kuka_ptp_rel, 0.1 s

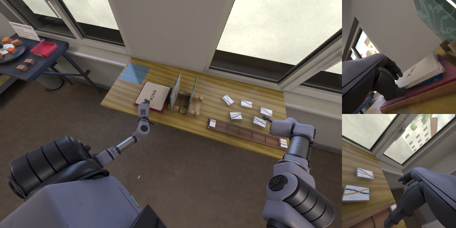R joints 70 3 8 137 33 -136, 806 -288 150, 24 -27 -93, 88 -34 32, 96, tips 15 -12 123, 26 105 124, 5 106 125, -16 106 122, -40 102 103. L joints -23 15 89 -88 -47 114, 394 453 55, 48 54 -69, -51 -47 -72, 28, tips 14 -25 124, 22 -68 125, 5 -68 126, -11 -40 66, -27 -38 59. Torso joints 526. Base. Camera 204 42 797, 31 29 -91, 68 -73 0

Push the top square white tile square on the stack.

L: PTP_REL {A1 0.40, A2 0.09, A3 -0.32, A4 0.14, A5 0.11, A6 -0.08}
L: GRIP(25.8)
